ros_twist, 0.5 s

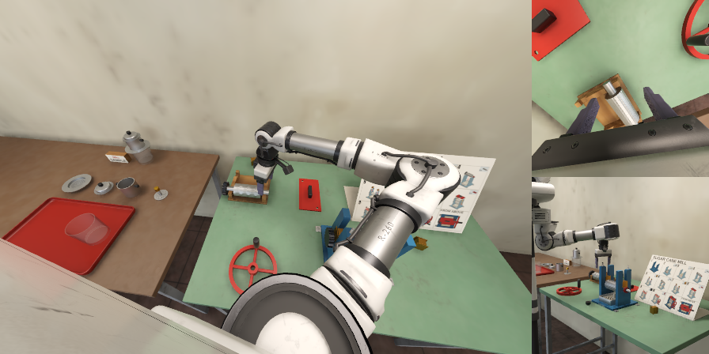R 670 170 147, 0 5 -100, -100 9 0, 79. Base. Camera 245 25 670, 64 22 -73, 32 -95 0

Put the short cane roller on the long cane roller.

twist: {linear: {x: 0.032, y: 0.170, z: -0.054}, angular: {x: 0.04, y: 0.00, z: 0.50}}
gripper: {position: 0.079}
cmd_vel: {linear: {x: 0.000, y: 0.000}, angular: {z: 0.000}}
